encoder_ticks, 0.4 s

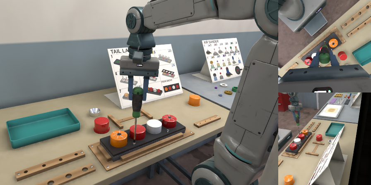R joints 1 -11 6 117 0 74 -141, 372 31 1078, 1 -1 -100, 56 83 -1, 31. Torso joints 430. Base. Camera -117 388 1351, 74 -55 -40, -57 -82 6
2056,1922,2113,3376,2054,2889,444,31,430,0,0,2048

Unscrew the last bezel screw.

2116,1914,2164,3377,2065,2895,981,0,430,0,0,2048
